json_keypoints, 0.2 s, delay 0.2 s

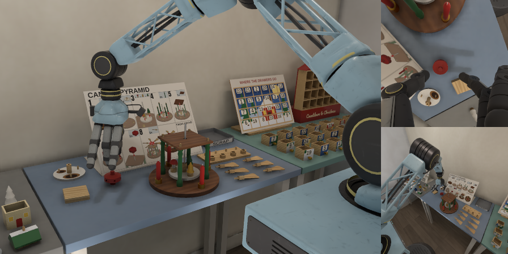R 785 211 110, -3 1 -100, -79 62 3, 69, tips 0 -48 176, 30 122 160, 0 45 178, -30 124 157. Camera -199 604 534, 78 -54 -30, -56 -83 3
{"arm": {"points": [789.3, 210.0, 230.1, 820.7, 183.6, 108.7, 750.3, 238.7, 111.5], "thumb": [0.0, -47.6, 175.6], "index": [30.3, 121.6, 159.7], "middle": [0.0, 45.1, 177.6], "ring": [-30.3, 124.4, 157.2]}}

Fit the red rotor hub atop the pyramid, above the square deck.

{"arm": {"points": [804.7, 209.8, 192.0, 837.6, 183.7, 70.8, 766.4, 239.4, 73.3], "thumb": [0.0, -48.5, 175.6], "index": [30.3, 125.0, 156.4], "middle": [0.0, 45.5, 177.7], "ring": [-30.3, 124.6, 157.6]}}
